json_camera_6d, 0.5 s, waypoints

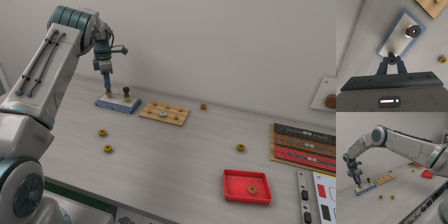R -263 -121 1047, -2 81 58, 34 55 -76, 24. Base. Camera 1435, 3 -81 -58
{"arm": {"position": [-0.263, -0.121, 1.047], "rotation": [0.940, -0.186, 0.287, 0.342, 0.550, -0.762], "gripper": 0.024}, "base": [0.000, 0.000, 0.000]}

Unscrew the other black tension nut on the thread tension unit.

{"arm": {"position": [-0.264, -0.121, 1.047], "rotation": [0.415, -0.519, 0.747, 0.910, 0.258, -0.325], "gripper": 0.016}, "base": [0.000, 0.000, 0.001]}
